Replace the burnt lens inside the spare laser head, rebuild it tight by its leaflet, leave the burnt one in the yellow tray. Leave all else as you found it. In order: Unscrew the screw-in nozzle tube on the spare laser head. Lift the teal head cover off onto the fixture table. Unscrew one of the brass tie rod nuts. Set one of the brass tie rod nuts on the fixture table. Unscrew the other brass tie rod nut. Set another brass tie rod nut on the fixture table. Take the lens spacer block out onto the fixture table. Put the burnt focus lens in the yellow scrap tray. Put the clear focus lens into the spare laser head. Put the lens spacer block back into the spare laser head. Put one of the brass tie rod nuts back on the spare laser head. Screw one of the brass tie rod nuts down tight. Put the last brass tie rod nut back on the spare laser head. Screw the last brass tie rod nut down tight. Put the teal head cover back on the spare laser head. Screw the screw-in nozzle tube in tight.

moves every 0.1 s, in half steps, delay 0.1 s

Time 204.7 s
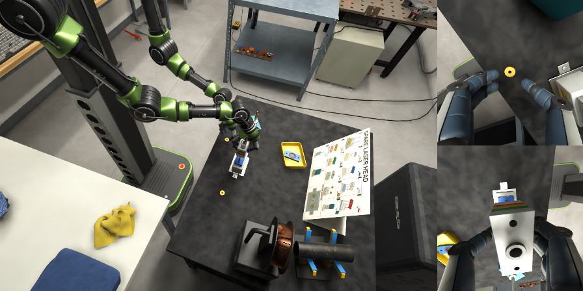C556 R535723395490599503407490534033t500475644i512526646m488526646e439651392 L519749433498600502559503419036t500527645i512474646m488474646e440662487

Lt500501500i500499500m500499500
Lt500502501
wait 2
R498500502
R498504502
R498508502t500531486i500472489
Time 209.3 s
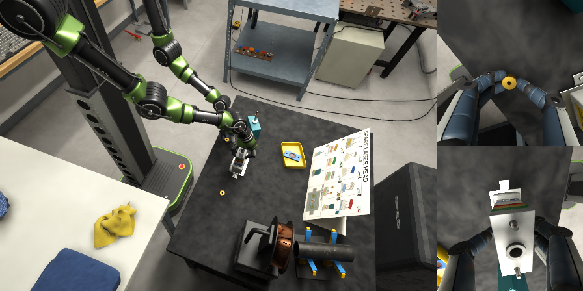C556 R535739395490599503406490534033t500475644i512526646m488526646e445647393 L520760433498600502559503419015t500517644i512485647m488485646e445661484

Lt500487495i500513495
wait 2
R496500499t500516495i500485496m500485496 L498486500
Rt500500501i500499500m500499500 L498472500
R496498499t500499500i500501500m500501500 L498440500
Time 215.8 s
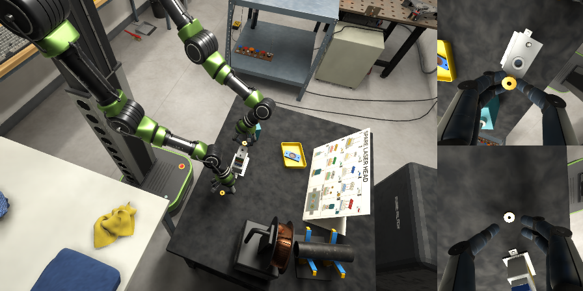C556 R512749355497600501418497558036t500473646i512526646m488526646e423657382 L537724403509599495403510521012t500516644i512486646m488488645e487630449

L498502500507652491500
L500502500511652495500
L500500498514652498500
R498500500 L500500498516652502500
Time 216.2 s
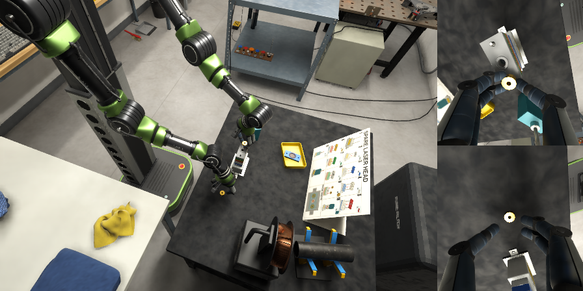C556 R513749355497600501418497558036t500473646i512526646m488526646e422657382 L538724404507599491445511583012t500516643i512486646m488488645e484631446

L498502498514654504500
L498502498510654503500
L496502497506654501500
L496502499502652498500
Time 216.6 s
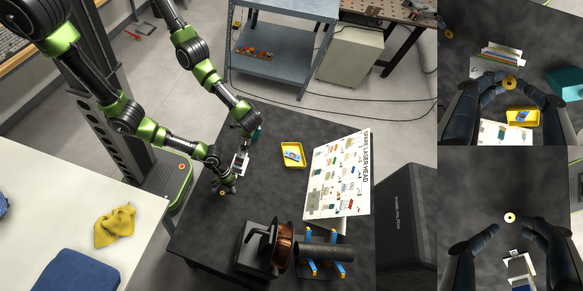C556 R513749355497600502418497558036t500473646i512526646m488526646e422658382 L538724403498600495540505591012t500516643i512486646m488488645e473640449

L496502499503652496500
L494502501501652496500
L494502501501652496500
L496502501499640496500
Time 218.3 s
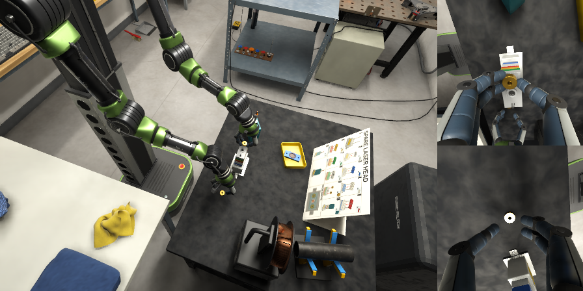C556 R512749355497600502418497558036t500473646i512526646m488526646e422658382 L538724403498600502586503448017t500519644i512484646m488486646e459654468

L499486504500444500500t500502500i500496500m500497500
L498486502500410500500t500502499m500498499
L498492502500386500500i500498500
L498496500500368500500
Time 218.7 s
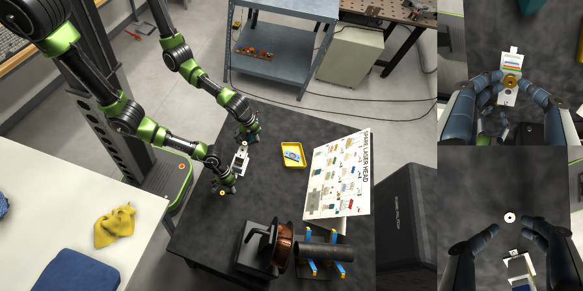C556 R513749355497600501418497558036t500473646i512526646m488526646e422658382 L537722403496600501598504481023t500522644i512480646m488483646e460654466

L500496500500356498500
L500496500502350498500
L500496502502348498500i500499500m500499501
L500496502500350498500t500500501i500498500m500496501
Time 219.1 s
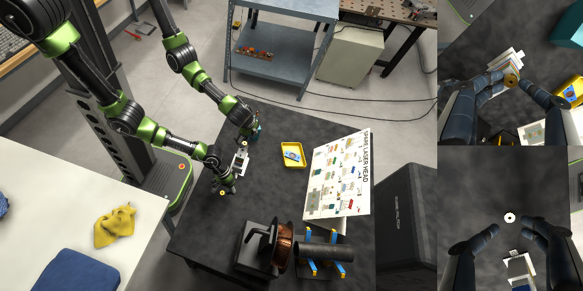C556 R513749355497600502418497558036t500473646i512526646m488526646e422658382 L537722403497600497580504560024t500522643i512480646m488483645e465648457

L497496504498350498500i500498500m500496501
L495496505494350497500t500501501i500498500m500496500
L495496505490348499500t500501501m500497500
L495498505488348498500t500501501
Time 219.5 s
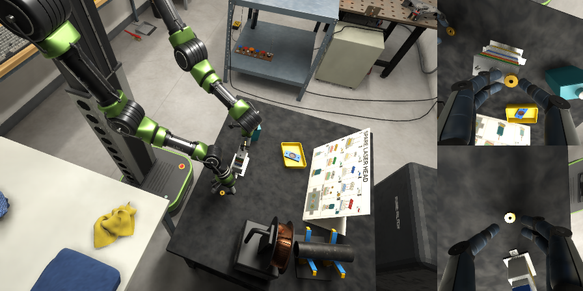C556 R513749355497600502418497558036t500473646i512526646m488526646e422658382 L538722403504600494494507600028t500523645i512478646m488478646e478635446

L495496505488348502500
L495496505487350504500
L495496503489350509500
L496498501492350511500
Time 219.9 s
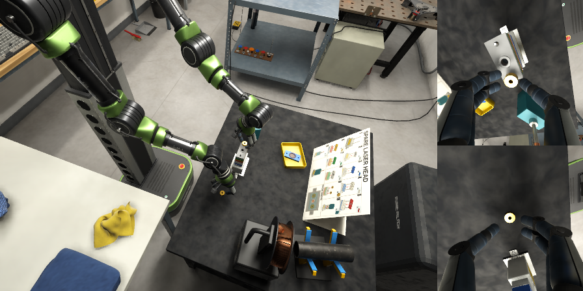C556 R513749355497600502418497558036t500473646i512526646m488526646e422658382 L538722403510599493420512558029t500524645i512477646m488477646e484633448

L498498500496350516500
L498496500498348516500
L498496500500348514500
L498496500501348510500
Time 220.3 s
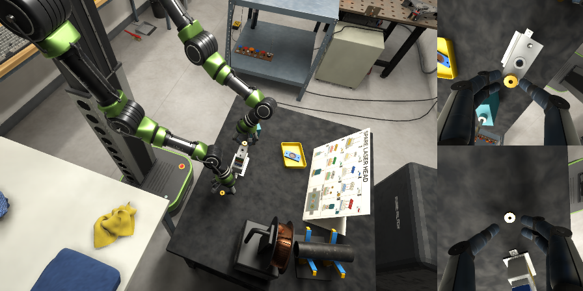C556 R513749355497600502418497558036t500473646i512526646m488526646e422658382 L538722403507600500401507486029t500524645i512477646m488477646e486634452

L496498497497348506500
L496498499496348501500
L496498499496348499500
L498498500496350499500
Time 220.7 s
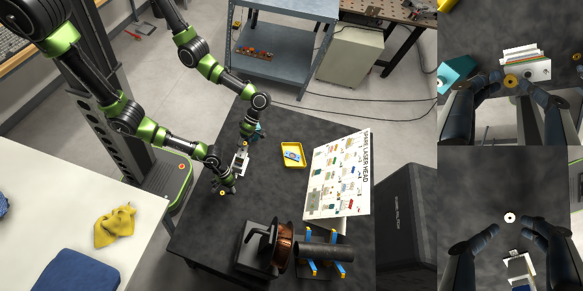C556 R513749355497600502418497558036t500473646i512526646m488526646e422658382 L538722403502600504448505414029t500524645i512477646m488477646e477644462

L498498500496350497500
L500500498496362497500
L500500498497380495500
L501502496497406495500
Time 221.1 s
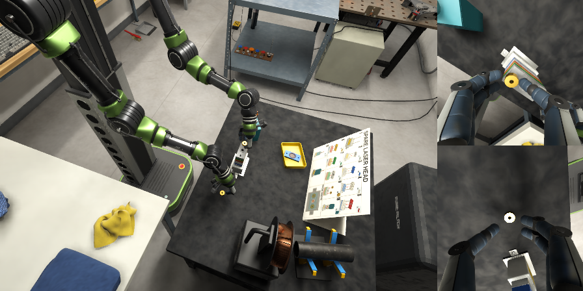C556 R512749355497600502418497558036t500473646i512526646m488526646e422658382 L537722403497600504538505407030t500524645i512477646m488477646e463653469

L500502498499430496500
L500502498498456498500
hold
hold
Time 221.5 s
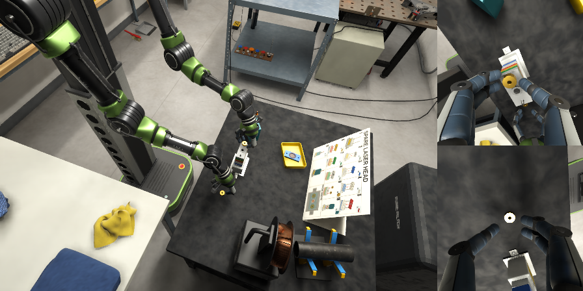C556 R513749355497600502418497558036t500473646i512526646m488526646e422658382 L538723403498600502565503424030t500524645i512477646m488477646e461654469

L498498502
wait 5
L497500504
hold
hold
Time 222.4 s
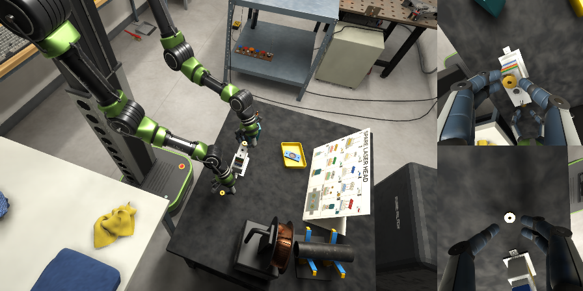C556 R513749355497600502418497558036t500473646i512526646m488526646e422658382 L538723403498600502566503425030t500524645i512477646m488477646e460655469

L500498502
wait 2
Lt500495500i500505500m500504500
hold
Lt500495500i500505500
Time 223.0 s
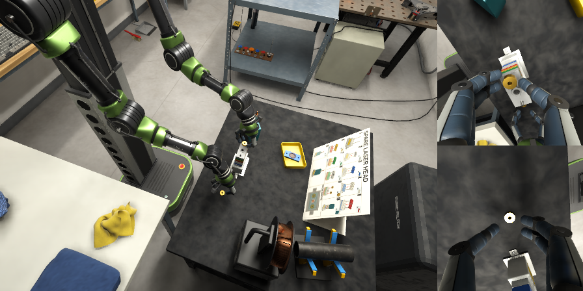C556 R513749355497600502418497558036t500473646i512526646m488526646e422658382 L538723403498600502566503425025t500521645i512479647m488479646e460655469

Lt500499500i500504500m500504500
Lt500501500m500504500
Lt500494498i500504499m500503499
Lt500484494i500510496m500508497
Lt500479491i500513494m500512495
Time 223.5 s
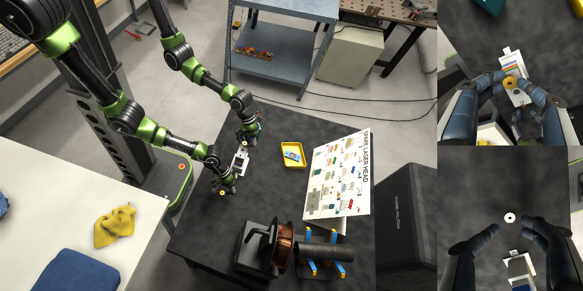C556 R513749355497600502418497558036t500473646i512526646m488526646e422658382 L538723403498600502566503425018t500519645i512485646m488483646e460655469

L498498502500510500500t500479491i500513495m500513495
L496498501500534500500t500479490i500514494m500515494
L496498501500566500500t500478489i500515493m500517493
L496498501500598500500m500516493
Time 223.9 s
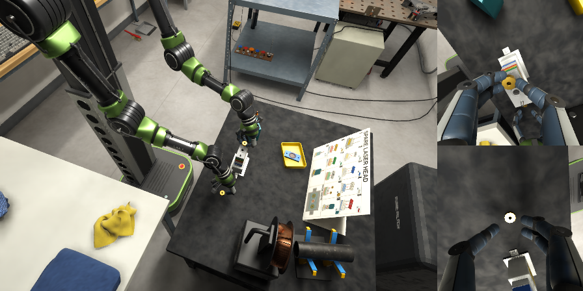C556 R513749355497600502418497558036t500473646i512526646m488526646e422658382 L538723403498600502557503418014t500516644i512486645m488484645e462654469

L496498501500622500500i500515494
L495498503500640500500
L495498503498648500500
L495498503498652502500
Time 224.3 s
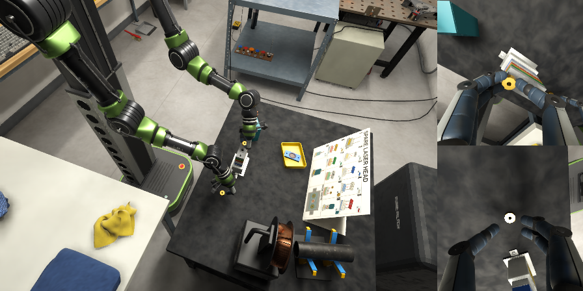C556 R512749355497600502418497558036t500473646i512526646m488526646e422658382 L538723403501600504491505400014t500516644i512487645m488484645e470650466

L497498504498652502500
L497498506498652500500
L497498506498652498500
L497498506497652494500
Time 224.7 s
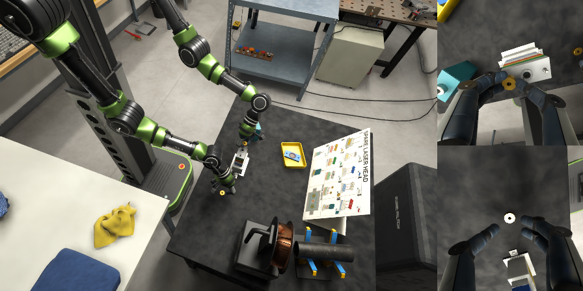C556 R512749355497600502418497558036t500473646i512526646m488526646e422658382 L537723403505600501418505444014t500517644i512487645m488485645e483639457

L497496508497652490500
L499496508500652488500t500476488m500517493
L499498506504652488500i500515493
L501496506508652489500t500476488i500516493
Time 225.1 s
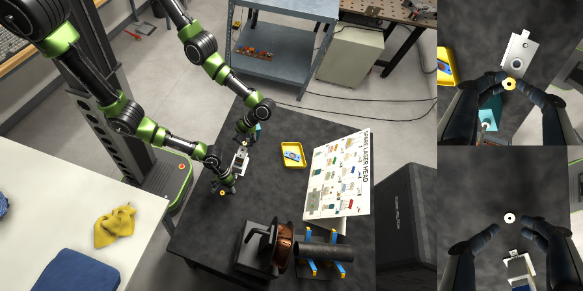C556 R512749355497600502418497558036t500473646i512526646m488526646e422658382 L537724403509599494402509517013t500516644i512487645m488485645e486633451

L503496505509652491500
L504496503513652496500t500476488i500517492m500518492
L506496501514652500500m500519492
L506496499516652502500
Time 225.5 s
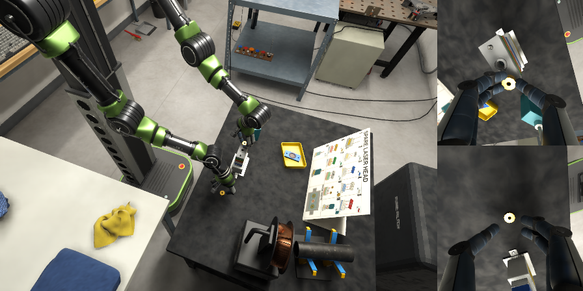C556 R512749355497600502418497558036t500473646i512526646m488526646e422658382 L537724403506599492461510592013t500516644i512487645m488484645e481632445

L504496499514652504500
L504498499508652501500
L502498498504652499500
L502498498501652496500
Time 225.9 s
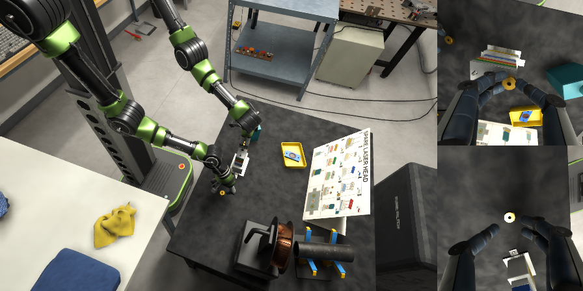C556 R513749355497600502418497558036t500473646i512526646m488526646e422658382 L537724404497600496546505589013t500516644i512487645m488485645e472642450

L500498498501654496500
L500498498501654496500
L498498498499650496500
L498496498499634496500
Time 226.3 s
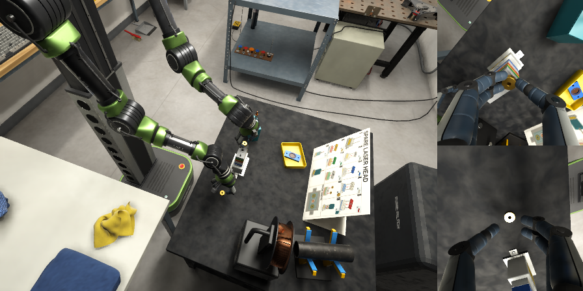C556 R513749355497600502418497558036t500473646i512526646m488526646e422658382 L538724404495600499595505531013t500516644i512487645m488485645e464650459

L498496498499614496500
L498496498499586496500
L498496498496562497500
L496496499496536497500
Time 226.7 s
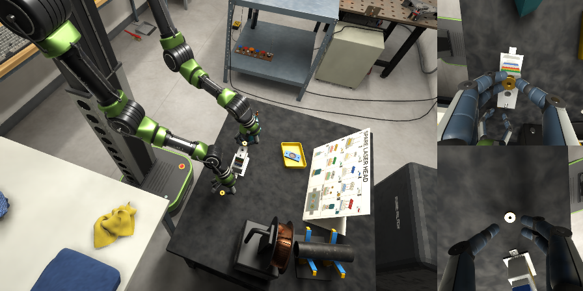C556 R513749355497600502418497558036t500473646i512526646m488526646e422658382 L538724403497600502593504463013t500516644i512487645m488484645e460654466

L496496499498518500500
hold
hold
hold
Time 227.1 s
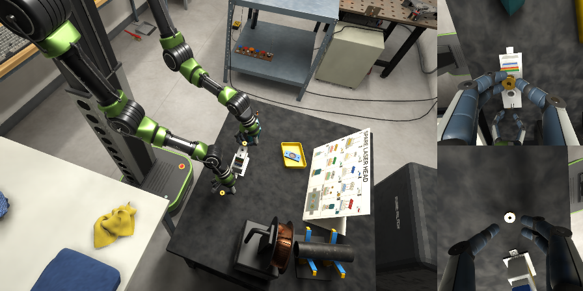C556 R513749355497600502418497558036t500473646i512526646m488526646e422658382 L538724403497600502585503448013t500516644i512487645m488484645e460654468

Lt500483492i500512495m500514494
L496494499t500495498i500504499m500504499
L496492499t500501500i500499500m500499500
L496490499500496500500t500502500i500498500m500498500
L498490500500474500500t500502500i500497500m500497500
L498492502500444500500t500502500i500498500m500497500
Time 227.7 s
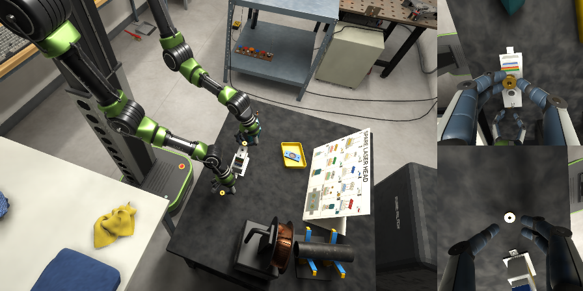C556 R512749355497600502418497558036t500473646i512526646m488526646e422658382 L538723403497600502586503449019t500519644i512484646m488482646e459654467

L498496502500410500500m500498500
L498498502500384500500
L500498502500366498500i500497500m500499500
L502498502500356498500
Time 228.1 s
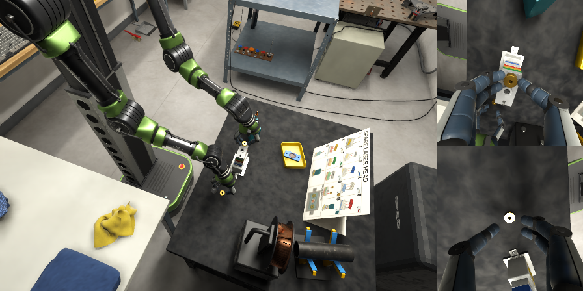C556 R512749355497600502418497558036t500473646i512526646m488526646e422658382 L537722403496600500600504499023t500521644i512483646m488480646e461652462

L500496500502352498500
L500496502502350498500
L498496502500348498500t500501500i500498500m500499500
L497496504498348498500t500502501i500498501m500498501
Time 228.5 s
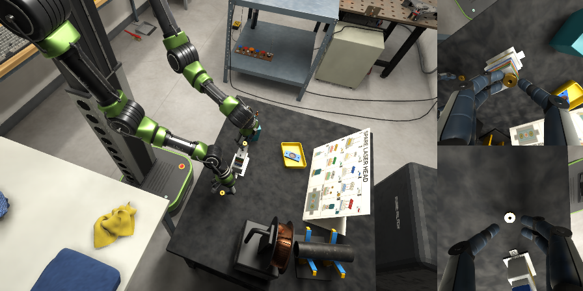C556 R513749355497600502418497558036t500473646i512526646m488526646e422658382 L538722403498600497573504568024t500521644i512480646m488480646e468646454

L495496505494348499500i500498501
L495496505490350499500
L495496507488350498500i500499500
L495496505488350500500t500501500i500499500m500499500
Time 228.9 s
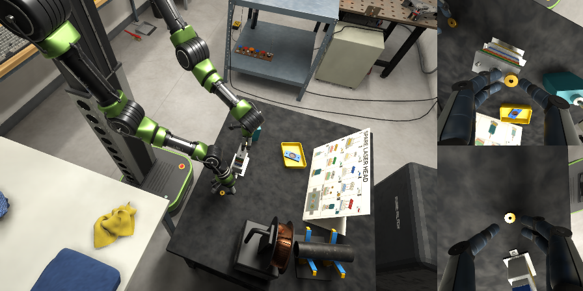C556 R513749355497600502418497558036t500473646i512526646m488526646e422658382 L538722403504600494494507600028t500523645i512478647m488478646e479635446

L495496505487350504500
L495496503489350509500
L496498501492348513500
L496498501496348516500
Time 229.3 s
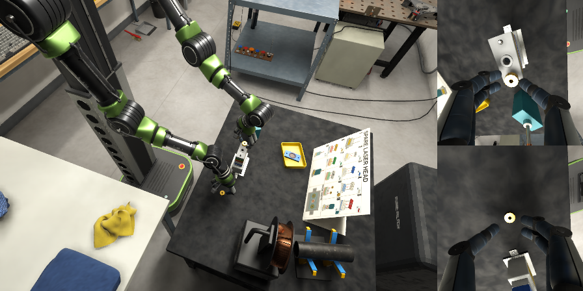C556 R512749355497600502418497558036t500473646i512526646m488526646e422658382 L538722403510599493420512559030t500524645i512477647m488477647e484632448

L498498500498348516500
L498498500500348514500
L498496500499348510500
L496498499497348506500
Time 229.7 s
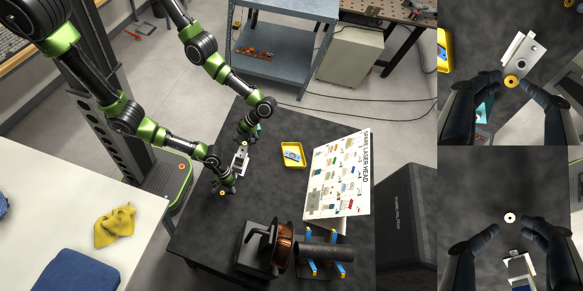C556 R513749355497600502418497558036t500473646i512526646m488526646e422658382 L538722403506600501403506475030t500524645i512477647m488477647e485635454

L498498500498348502500
L498498500496348499500
L498498500496348499500
L498498500496350497500
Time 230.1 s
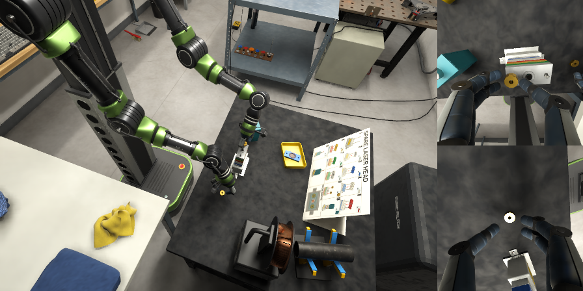C556 R512749355497600502418497558036t500473646i512526646m488526646e422658382 L538722403501600505469505405030t500524645i512477647m488477647e471649466

L498500498496362497500
L501500496497380495500
L501502496497406495500
L500502498497430495500
